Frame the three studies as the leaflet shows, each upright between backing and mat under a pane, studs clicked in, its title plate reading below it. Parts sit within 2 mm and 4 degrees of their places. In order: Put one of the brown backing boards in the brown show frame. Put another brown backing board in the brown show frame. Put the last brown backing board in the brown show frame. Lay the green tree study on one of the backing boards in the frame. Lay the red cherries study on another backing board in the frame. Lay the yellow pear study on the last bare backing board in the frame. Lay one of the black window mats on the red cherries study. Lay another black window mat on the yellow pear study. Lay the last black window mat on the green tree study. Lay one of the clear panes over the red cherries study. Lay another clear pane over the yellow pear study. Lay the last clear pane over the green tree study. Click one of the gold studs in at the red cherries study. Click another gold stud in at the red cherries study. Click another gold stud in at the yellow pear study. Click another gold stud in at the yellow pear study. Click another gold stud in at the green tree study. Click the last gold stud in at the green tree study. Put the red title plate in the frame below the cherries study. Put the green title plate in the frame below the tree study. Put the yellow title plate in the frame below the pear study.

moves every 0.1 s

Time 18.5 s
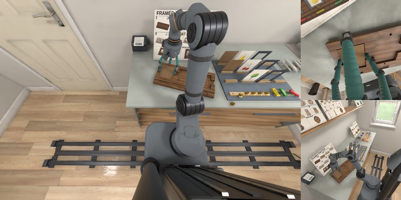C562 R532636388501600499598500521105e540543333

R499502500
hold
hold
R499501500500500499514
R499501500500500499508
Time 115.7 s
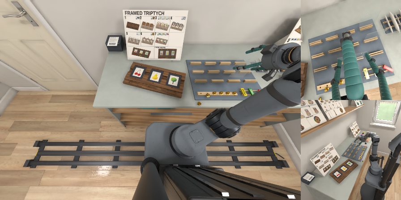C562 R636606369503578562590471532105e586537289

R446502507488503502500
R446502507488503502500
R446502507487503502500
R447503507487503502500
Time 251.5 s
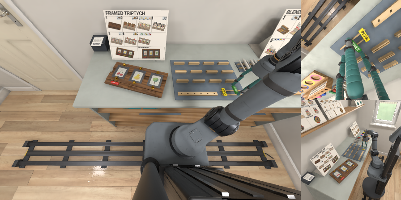C562 R634624338500600500400500492065e592540298

R484465509501477499500
R476465512501472499500
R470470514500471499500
R466476515500470499500
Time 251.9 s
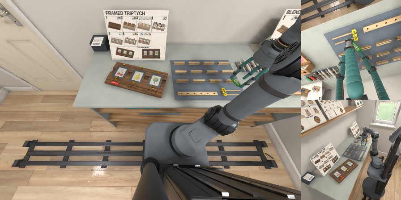C562 R623610343502600502412503453065e585538295

R463480515500470499500
R462484514500470499500
R463486512500470499500e490499495
R463489511501470499500
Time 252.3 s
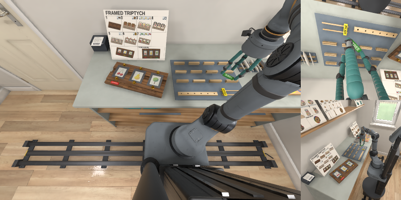C562 R608603349504600504441505419065e579537294

R463491510501471499500
R461492509500471499500
R462493507499471498500
R463495505499470498500
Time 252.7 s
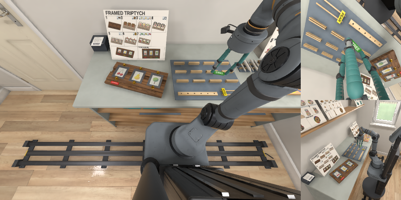C562 R591600352505600506482507402065e574536292

R463496504500470498500
R462497504500471498500
R463497502499471498500
R463498500499470498500
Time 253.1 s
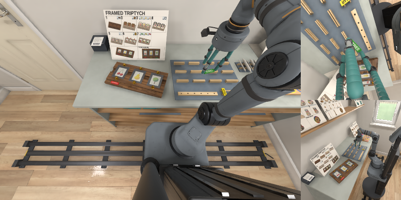C562 R575598354506600507527505404065e570536290

R464499499499471498500
R464500498499471498500
R464501497499471498500
R464501496499470498500
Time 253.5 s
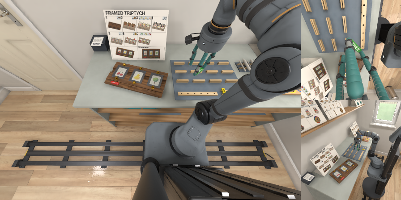C562 R559598353507599509566503425065e568537290

R465502494498470497500
R465503493498471497500e502499508
R465504493498471498500
R467504492497471499500
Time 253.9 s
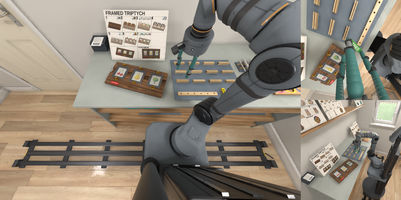C562 R544600350508599510592497460065e568536292

R466505491497470499500
R467506490498470498500
R468507489498471498500
R468507489498471498500
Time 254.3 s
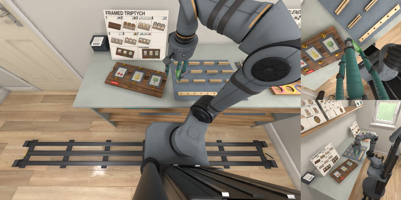C562 R530602346507599509600493504065e565536295

R468509489498470498500
R468510488498470498500
R469511487497471498500
R469513487497471497500
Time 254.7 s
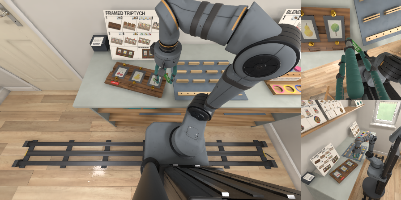C562 R516607340507599509588489547065e560536299

R469515487498471498500
R470518487498471498500
R472522487498471498500
R474526488498472498500
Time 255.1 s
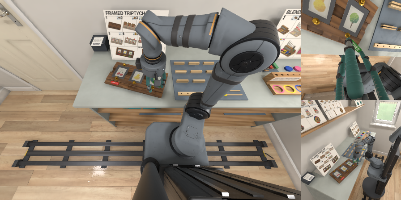C562 R504616335508599509559488580065e552536303

R480528491498475499500
R486528493498479499500
R493524496498484500500
R497518498499489500500
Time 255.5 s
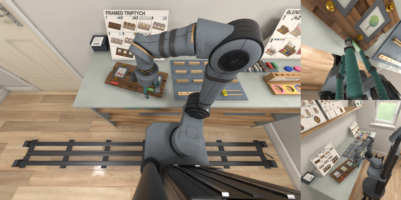C562 R498627332507599509533489594065e546537305

R500511499500494500500
R501505500
hold
hold
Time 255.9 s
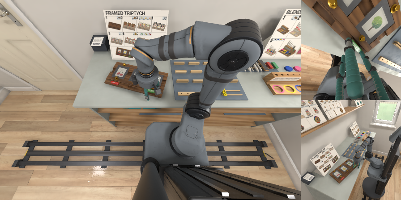C562 R498629332507599509529489595065e546537305

hold
R500504501499499500500
R500509502
R500510501
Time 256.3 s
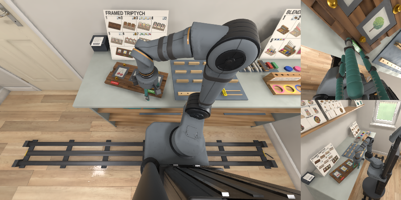C562 R498631333507599509529490595065e545537305

R500507500
hold
R499500500498500501500
R499500500494500504500
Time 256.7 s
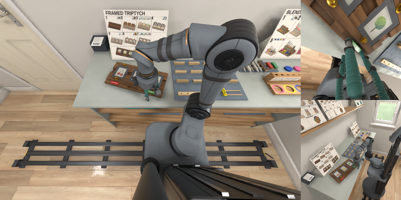C562 R498633332506600506529492595065e544537306

R500501501492500506500
R500501501495500504500
R500502501
R500501500500500500500
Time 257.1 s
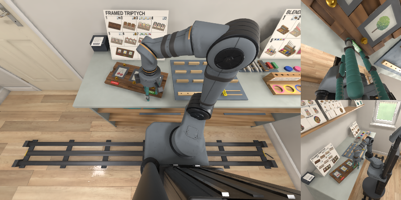C562 R499633333501600500529499596065e546538307

hold
hold
R500501500500500500514
R500501500500500500509
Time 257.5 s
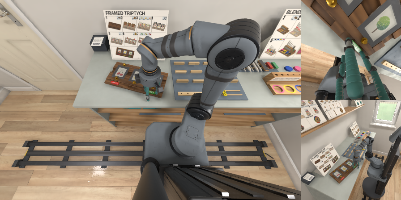C562 R499633333501600500529500596069e546538306

hold
hold
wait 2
R500497500
R500495500
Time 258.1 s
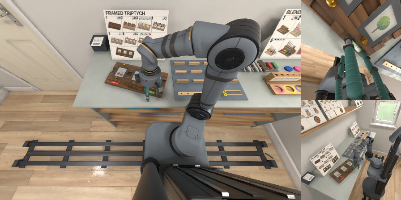C562 R499633333501600500529500596074e547538306

R500493500
R502492500
R513488501
R527485502500500500503
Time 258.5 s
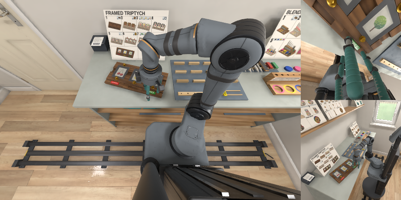C562 R501629333501600500529500596074e550537305

R542485502
R551488501
R553492501
R554494502
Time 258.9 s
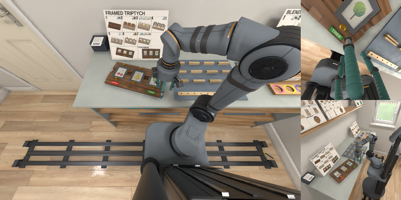C562 R518624333500600500529500596077e565536296

R555495503
R555495502
R555496502e519499478
R555497502
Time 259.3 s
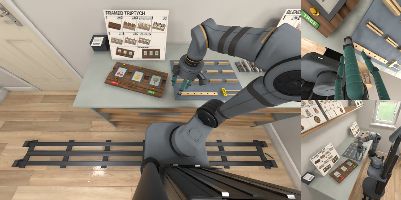C562 R544621334500600500529500596077e575536285

R557498502500502499500
R556498503500504499500
R554499503500505499500
R555499503501505499500
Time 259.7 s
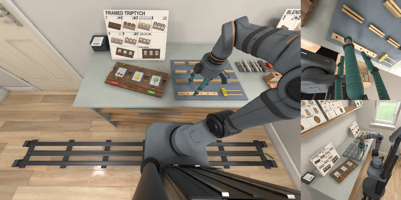C562 R568620335500600499533501594077e578536278

R555500503501506499500
R555501503500506499500
R556502503500506499500
R556502503501507499500
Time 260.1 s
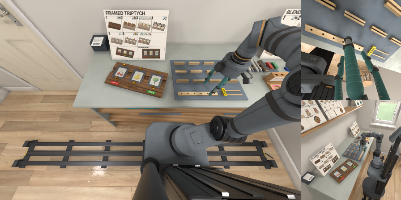C562 R589621336499600499540501592077e581537279

R554503503501507498500
R552504503500506498500
R546506503500504499500
R539507502500503499500
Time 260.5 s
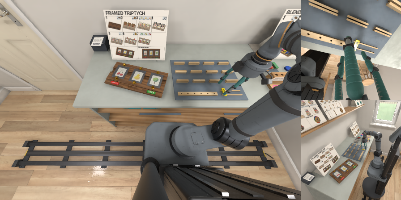C562 R613623337499600499548501588077e588538285

R528508502501503499500
R518509502
R509507501
hold
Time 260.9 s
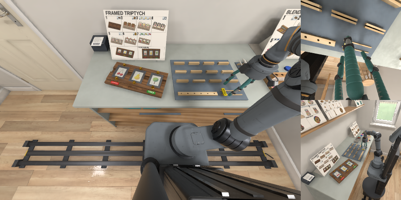C562 R622626337499600500551501586077e592540288

R500501501
hold
hold
hold
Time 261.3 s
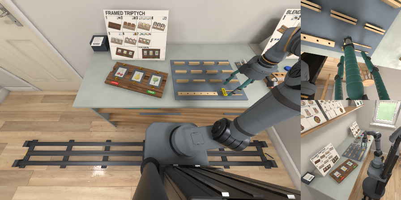C562 R622626337500600500551500586077e592540288

R500507500
R500514500e504503501
R501515500e504503501
R501511500e503503501
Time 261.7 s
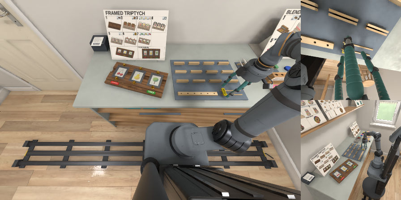C562 R622631337500600500551500586077e593541289

R500507500
R499505500
hold
hold
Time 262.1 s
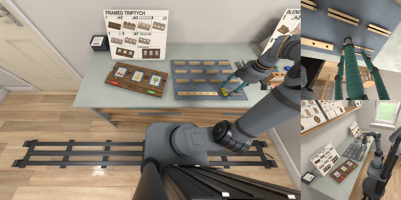C562 R622633337500600500551500586077e594541289

hold
R501500500500500499483
hold
hold
hold
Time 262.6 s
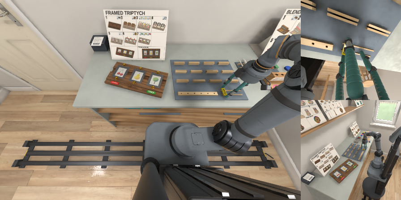C562 R622633337500600500551500586066e593541289

hold
hold
R500500500500500500494
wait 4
R500497500
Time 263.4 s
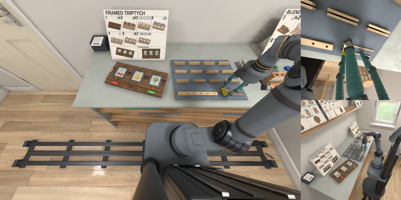C562 R622633337500600500551500586065e593541289

R500494500
R500489500
R498485500500501500500
R490481500500504500500
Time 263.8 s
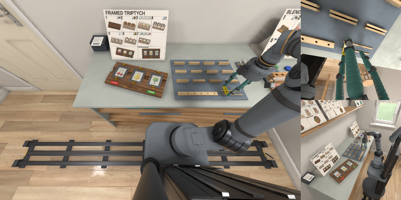C562 R622628337500600500551499586065e592540288

R479478500500507500500
R465480500500511500500
R455483500500513500500
R449487500500515500500
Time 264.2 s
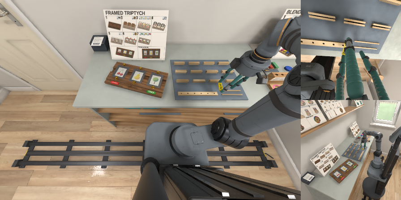C562 R606619337502600502566498575065e585537282

R447491500500517501500
R447494500500517501500
R448495499501517501500
R448495499501518501500
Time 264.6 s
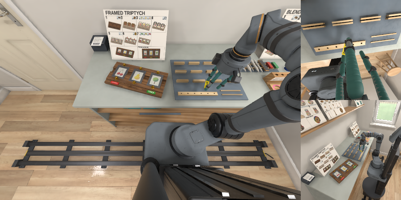C562 R584616337503600503583496556065e579536277

R449496500501518501500e500499500
R450497501500518501500e502499506
R451498499501518502500e500500509
R451499500502518502500
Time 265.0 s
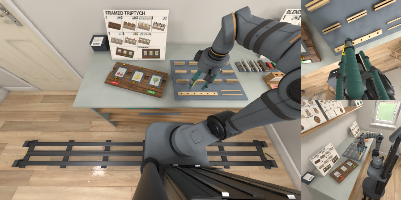C562 R562615337504600504595495531065e578536279

R451499500502519502500
R452500501501519502500
R452501501501518501500
R452501501501517501500
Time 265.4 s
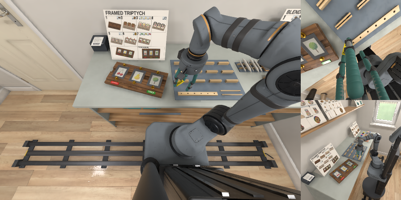C562 R542615338505600505600495504065e574536286

R451501501502518501500
R451501502502518501500
R451502502502518502500
R450503502502518502500
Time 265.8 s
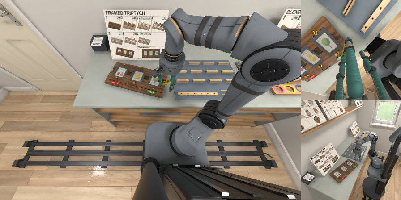C562 R520616339506600506597496477065e564537296

R449504502502518502500
R448504502502518501500
R448505503502518501500
R447506504502518502500
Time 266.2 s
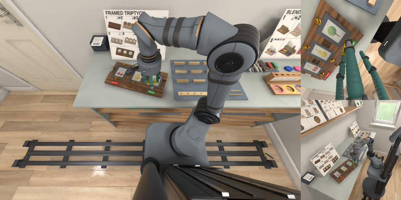C562 R498618340507599507588497452065e547540306

R448508504502517502500
R449510503502515502500
R451512504502514502500
R458513504502511501500
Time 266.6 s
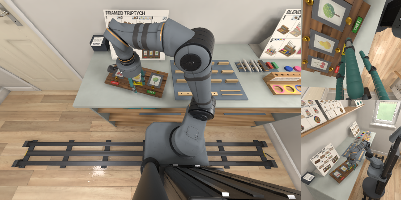C562 R477622341508599508575499433065e528545312

R466514503502509501500
R477514502502506502500
R487513502501505502500
R495508502
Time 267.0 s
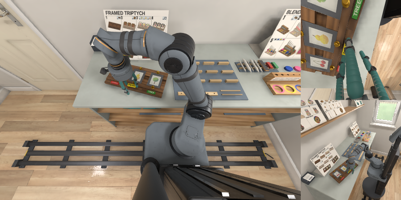C562 R468628342507599509568501427065e518549315

R498504502
hold
hold
R501500500
hold
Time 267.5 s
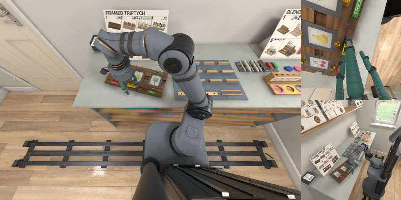C562 R468628342507599509568502427065e518550315

R500501500
R501506500
R502511500
R501510500
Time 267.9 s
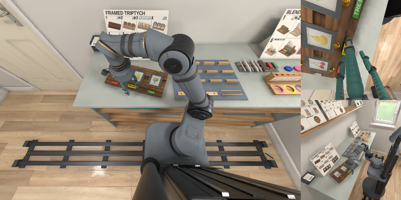C562 R468630342507599509568502427065e518550315

R500507501
hold
R499501500498501502500
R499500500495501504500
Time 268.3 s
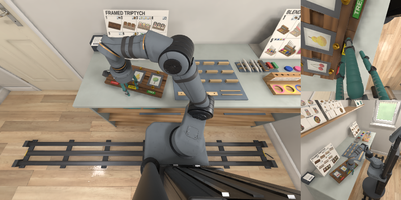C562 R468633342506600508568502427065e518551315

R500500501492500506500
R501501501
R501502501
R501501500500500500500
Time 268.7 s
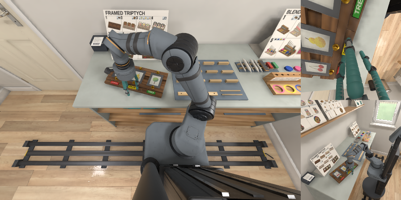C562 R468633342501600501568500426065e520551317

hold
hold
hold
R500501500500500500514
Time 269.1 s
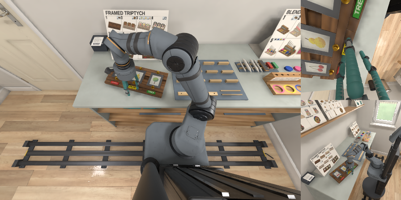C562 R468633342501600500568500426065e521551317

R500501500500500500509
hold
hold
hold
hold
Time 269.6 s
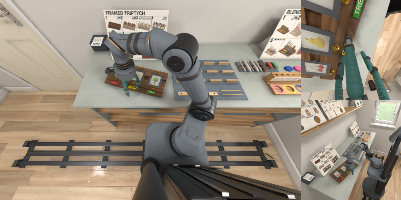C562 R468633342500600500568500426074e521551317

R500497500
R500494500
R500489500
R500484500500500500540
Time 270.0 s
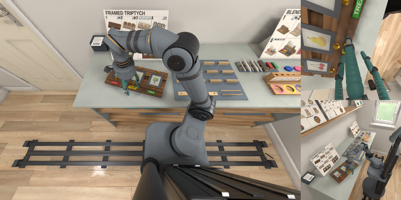C562 R468630342500600500568500426074e521550317

R499476498500500500540
R499468497500500500540
R499461496500500499540
R499457494500500499540
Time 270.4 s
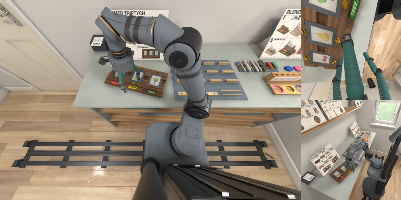C562 R468615341500600501568500426099e521546316

R497457492500500499533
R497460491
R497468492
R498475493
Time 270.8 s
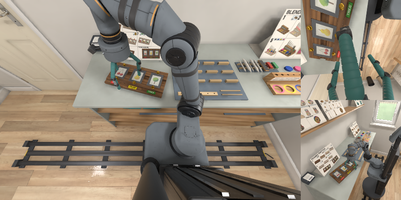C562 R467599338500600501568500426128e519543315

R499485495
R499492497
hold
R499500500500500500500
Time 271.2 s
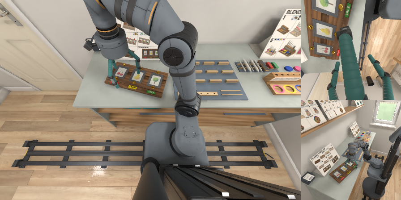C562 R466596336501600501568500426128e517543315

hold
hold
hold
hold
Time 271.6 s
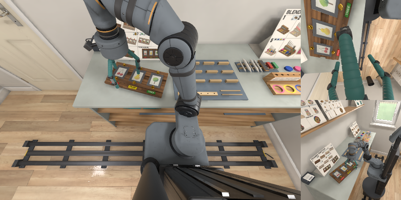C562 R466596336501600501568500426128e517543315

hold
hold
hold
hold
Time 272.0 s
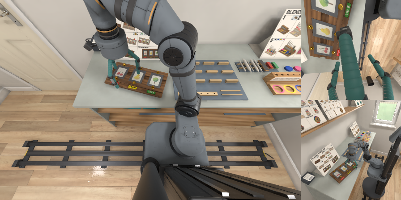C562 R466596336501600501568500426128e517543315

done
